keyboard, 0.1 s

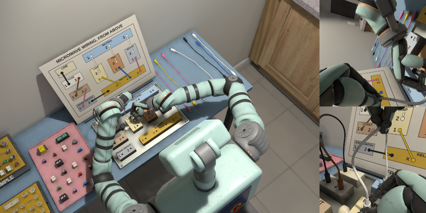R -199 1228 608, -48 75 -46, -69 0 72, 1, tips 13 28 104, 13 47 106, 6 37 53. L -223 1113 635, -29 87 41, -68 12 -73, 0, tips 8 -37 105, 14 -40 105, 5 -39 53. Base. Camera 1289, -6 88 47, 100 6 0

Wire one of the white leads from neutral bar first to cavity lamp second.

R> f1 x1
